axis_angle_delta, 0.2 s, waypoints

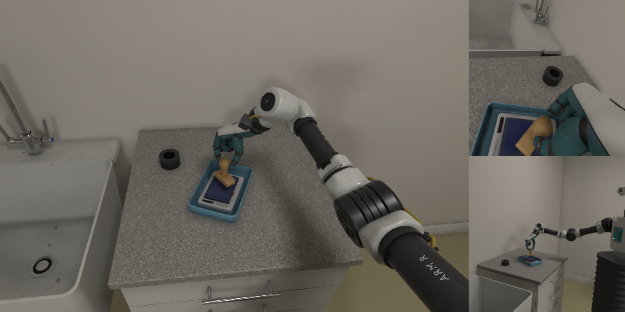R 601 -465 125, -3 26 -97, 100 3 -2, 15, tips 15 27 124, 15 68 125, 7 45 63, -10 43 56, -22 42 51. Camera 217 8 675, 45 -60 -66, -78 -62 3

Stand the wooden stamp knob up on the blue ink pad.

position: 1.0 0.4 -0.3; rotation: -0.24 -0.25 -0.94 1.6; gripper: 0.0; thumb: 0.1 1.1 -0.3; index: 0.2 -1.1 -0.3; middle: 0.0 0.0 0.0; ring: 0.0 0.0 0.0; little: 0.1 -0.1 0.0
